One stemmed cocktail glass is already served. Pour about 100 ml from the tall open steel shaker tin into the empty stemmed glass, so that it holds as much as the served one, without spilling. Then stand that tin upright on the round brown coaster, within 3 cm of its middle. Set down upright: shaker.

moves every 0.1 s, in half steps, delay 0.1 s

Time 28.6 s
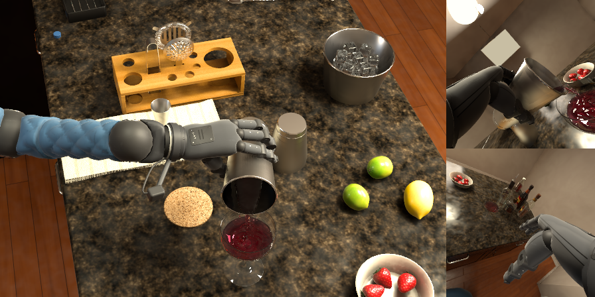C551 R437703335500600500587500452096t517487622i529606624m506607625r482607621e379662277 L519743436558579519421560490074t517497626i528407626m506407626r483408621e407751456

Li501517501m499506500
Li501517501m499506500
Li501518501m499506500
Li501518501m499506500
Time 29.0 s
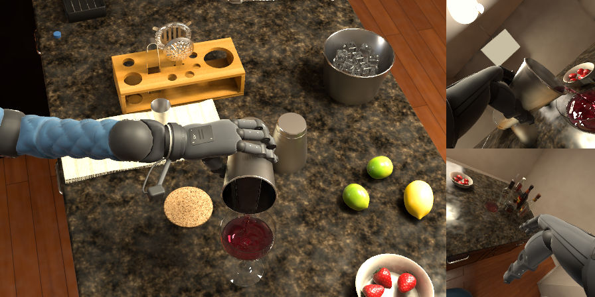C551 R437703335500600500587500452096t517487622i529606624m506607625r482607621e379662277 L519743436558579519421560490074t517497626i528407626m506407626r483408621e407751456

Li501517501m499506500
Li501517501m499506500
Li501518501m499506500
Li501518501m499506500
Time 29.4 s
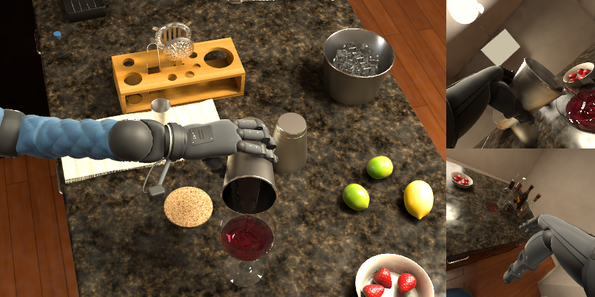C551 R437703335500600500587500452096t517487622i529606624m506607625r482607621e379662277 L519743436558579519421560490074t517497626i528407626m506407626r483408621e407751456

Li501518501m499506500
Li501518501m499506500
Li501518501m499506500
Li501518501m499506500
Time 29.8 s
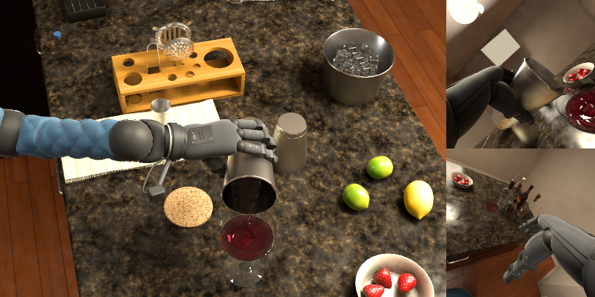C551 R437703335500600500587500452096t517487622i529606624m506607625r482607621e379662277 L519743436558579519421560490074t517497626i528407626m506407626r483408621e407751456

L496494498i501518501m499506500
L496492498502500498500i501518501m499506500
Li501518501m498506500
L496494498502500500500t501479501i501518501m498506500r499501500
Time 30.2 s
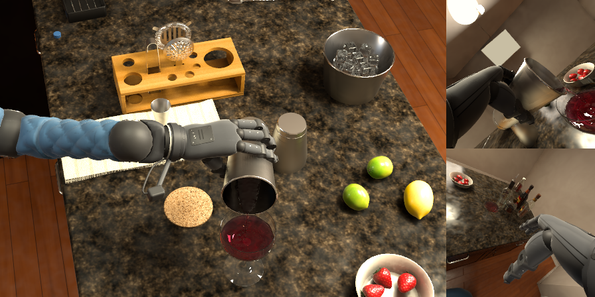C551 R437703335500600500587500452096t517487622i529606624m506607625r482607621e379662277 L519743436559579520421561490074t517497626i528407626m506407626r483408621e407751456

L496494498502500500500i501518501m498506500r499501500
Li501518501m498506500r499501500
Li501518501m498506499r499501500
Li501518501m498506499r499501500
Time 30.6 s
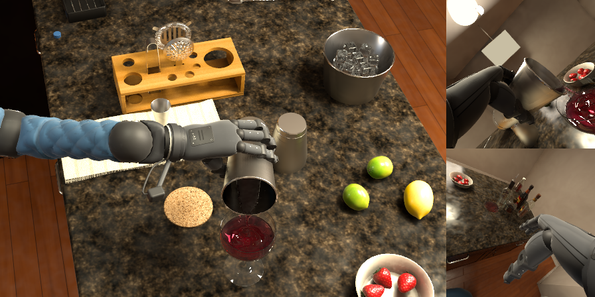C551 R437703335500600500587500451096t517487622i529606624m506607625r482607621e379662277 L519743435558579520421561491074t517497626i528407626m506407626r483408621e407751455

Li501518501m498506500r499500500
L496498502496500500500i502518501m498506500r499500500
L496502504490500501500i502518501m498506500r499501500
L495510508480500500500i502518501m498506500r499501501
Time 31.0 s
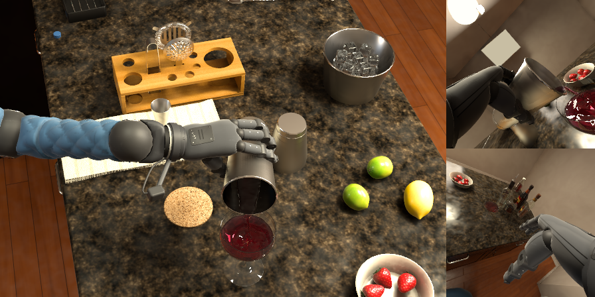C551 R437703335500600500587500452096t517487622i529606624m506607625r482607621e379662277 L519743436558580517421560489074t516497626i528407626m506407626r483408621e407751455

L495516510472500499500i502518501m498506500r499501501
L495518510468500501500i502518501m498506500r499502500
L497512508468500501500i502518501m498506500r499504500
L497508508468500501500i502518501m498506500r499503500
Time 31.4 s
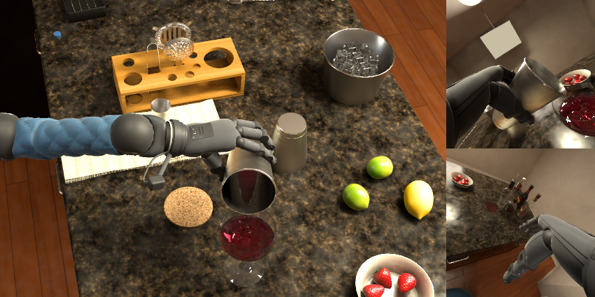C551 R437703335500600500587500452096t517487622i529606624m506607625r482607621e379662277 L519748437558582499421556475074t516497626i528407626m506407626r483409621e403753455

L497506506468500501500i502518501m498506500r499501500
L496500502478500500500i502518501m498506500r499500500
L496496500i502518501m498506500r499501500
Li502518501m498506500r499502500
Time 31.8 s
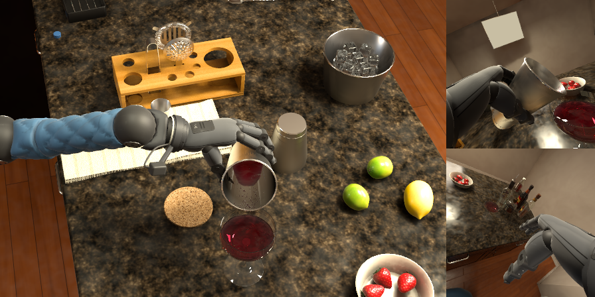C551 R437703335500600500587500452096t517487622i529606624m506607625r482607621e379662277 L519749438557581485420551467074t516497626i528407626m506407626r483408621e402754454

Li502518501m498506500r499502500
Li502518501m498506500r499502500
Li502518501m498506500r499501500
Li502518501m498506500r499501500
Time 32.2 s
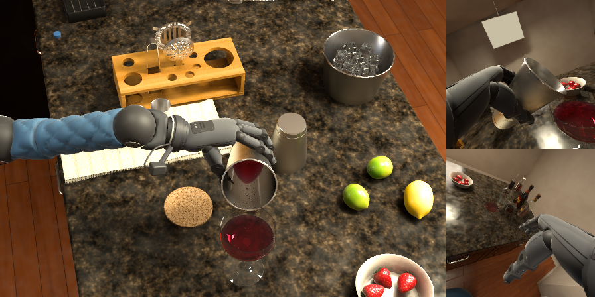C551 R437703335500600500587500451096t517487622i529606624m506607625r482607621e379662277 L519749438558581486421551467074t516497626i528407626m506407626r483408621e402754454

Lt502479501i502518501m498506500r499501500
Li502518501m498506500r499501500
Li502518501m498506500r499501500
Li502518501m498506500r499501500
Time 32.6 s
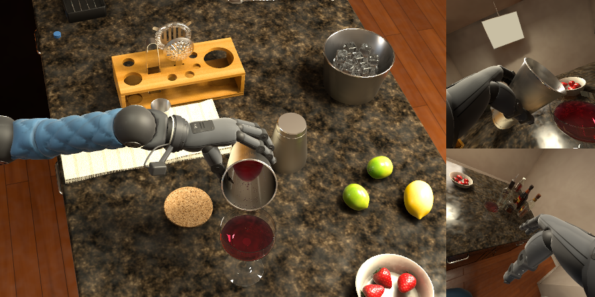C551 R437703335500600500587500451096t517487622i529606624m506607625r482607621e379662277 L519749438558581486421551467074t516497626i528407626m506407626r483408621e402754454

L496494500498500500500i502518501m498506500r499501500
Li502518501m498506500r499501500
Li502518501m498506500r499501500
Li502518501m498506500r499501500
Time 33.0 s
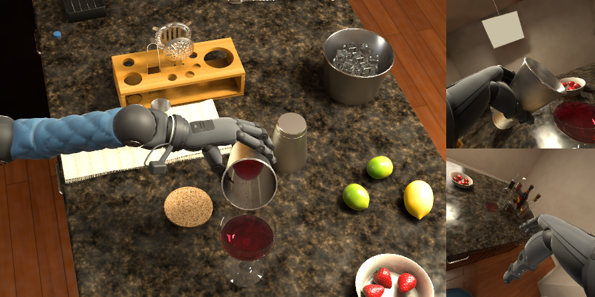C551 R437703335500600500587500452096t517487622i529606624m506607625r482607621e379662277 L519749438557580485421550466074t516497626i528407626m506407626r483408621e402754454

Li502518501m498506500r499501500
Li502518501m498506500r499501500
Li502518501m498506500r499501500
Li502518501m498506500r499501500
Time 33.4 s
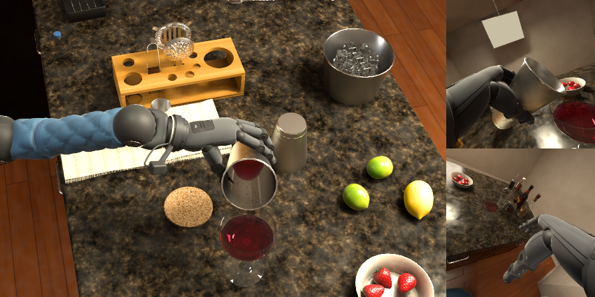C551 R437703335500600500587500452096t517487622i529606624m506607625r482607621e379662277 L519749438557580485420550466074t516497626i528407626m506407626r483408621e402754454

L494496499i502518501m498506500r499501501
L492498501496498498500i502518501m498506500r499501501
L486500503490494497500i502518501m498506500r499503500
L478504504482490498500i502518501m498506499r499503500
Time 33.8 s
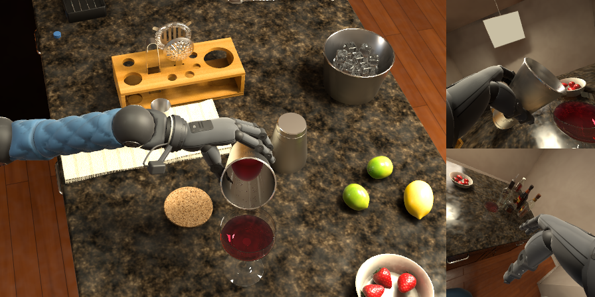C551 R437703335500600500587500452096t517487622i529606624m506607625r482607621e379662277 L518750438559579483422550463074t516497626i528407626m506407626r483408622e401756453

L471506507476486498500i502518501m498506499r499503500e474522475
L469510509470482497500i502518501m498506500r499501500e469526469
L467510509468482495500i502518501m498506500r498501500
L465512509466482495500i502518501m498506500r498501500
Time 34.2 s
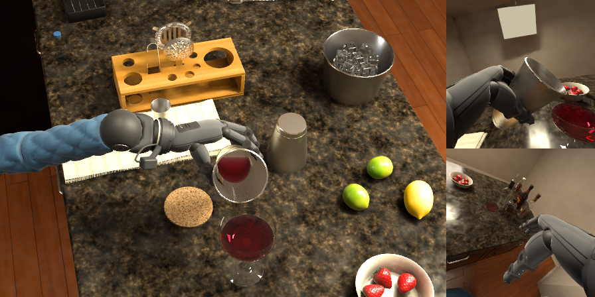C551 R437703335500600500587500451096t517487622i529606624m506607625r482607621e379662277 L512752440563573474429542444074t517497626i528407626m506407626r483408621e394761446

L463512508468482495500i502518501m498506500r499502500
L463510508468482495500i502518501m498506500r499502500
L465512509469482493500i502518501m498506500r498502500e465514470
L465512509469480491500i502518501m498506500r498501500e459510490
